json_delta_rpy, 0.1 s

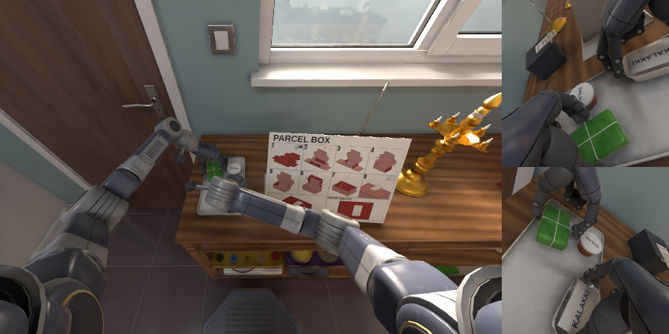R 469 68 33, -1 -1 -100, 99 -17 0, 96, tips 15 -10 124, 23 102 126, 6 103 125, -10 41 66, -21 39 60. L 601 157 36, -1 0 -100, -20 98 0, 66, tips 15 -6 125, 24 -88 126, 7 -87 126, -10 -40 66, -21 -39 59. Base. Head 0 50. Camera 111 1 632, 64 0 -77, 0 -100 0

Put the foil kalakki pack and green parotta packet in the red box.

{"right": {"position": {"x": -0.1, "y": 0.1, "z": -0.9}}, "left": {"position": {"x": -0.2, "y": -0.1, "z": -1.0}, "grip": 0.41, "thumb": {"thumb_x": -0.4, "thumb_y": 3.7, "thumb_z": 0.1}, "middle": {"middle_x": 0.0, "middle_y": -1.0, "middle_z": 0.3}}}
